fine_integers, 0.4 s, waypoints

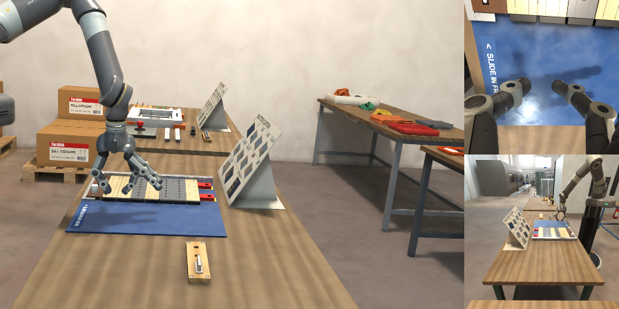R 256 -359 76, 2 -4 -100, 39 -92 4, 29, tips 0 -27 176, 30 124 157, 0 25 178, -30 125 157. Base. Camera -1004 -1051 541, 94 26 -23, 28 -96 9
25553,-35888,7648,30392,6261,149,2878,0,-2719,17585,3034,12446,15694,0,2489,17793,-3035,12461,15694,0,0,0

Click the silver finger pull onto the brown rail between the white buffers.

17390,-47457,7755,30272,6226,176,2949,0,-2710,17584,3034,12431,15713,0,2498,17803,-3034,12432,15699,10,-1,5
